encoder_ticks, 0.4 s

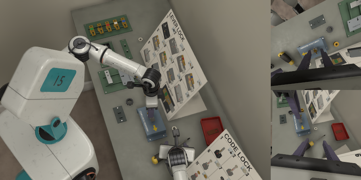R joints 96 72 -109 126 -106 44 17, 461 -204 101, 42 39 -82, 67 -74 0, 64. L joints 92 7 -98 74 -87 83 -152, 499 -6 85, 1 0 -100, 62 79 0, 42. Torso joints 389. Base. Camera -56 -583 1546, 33 41 -85, 76 -65 -1
3140,2864,806,3477,841,2549,2239,64,3092,2129,932,2891,1063,2989,323,42,389,0,0,2048

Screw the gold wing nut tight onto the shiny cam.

3140,2864,805,3477,840,2549,2238,64,3169,2339,909,3166,899,2872,424,50,389,0,0,2048
